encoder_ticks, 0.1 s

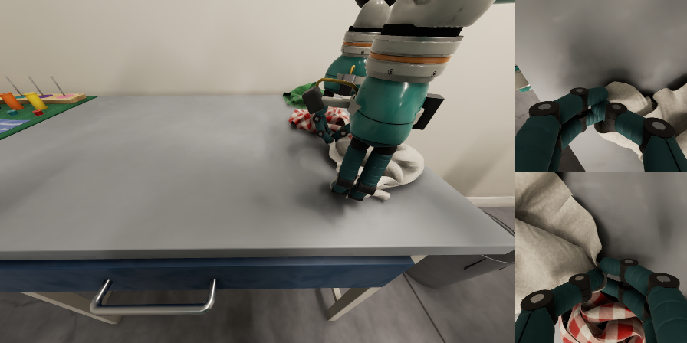R joints 79 50 -60 92 74 -89 -8, 525 -165 793, 1 0 -100, 44 90 1, 0, tips 0 -5 142, 12 7 145, -12 5 145. L joints 130 8 -114 88 -67 49 70, 370 -132 793, 0 0 -100, 92 -40 0, 0, tips 0 -1 140, 12 -1 144, -12 -3 145. Torso joints 430. Base. Head 0 40. Camera 188 0 974, 76 0 -64, 0 -100 0
2949,2618,1367,3091,2890,1041,1957,0,0,-5,142,12,7,145,-12,5,145,3528,2142,751,3049,1280,2605,2844,0,0,-1,140,12,-1,144,-12,-3,145,430,0,0,2048,2048,2505

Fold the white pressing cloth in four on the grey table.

2965,2619,1376,3099,2903,1020,1967,0,0,13,131,12,-10,137,-12,-11,136,3548,2170,760,3081,1286,2612,2844,0,0,-16,131,12,12,137,-12,12,136,430,0,0,2048,2048,2504
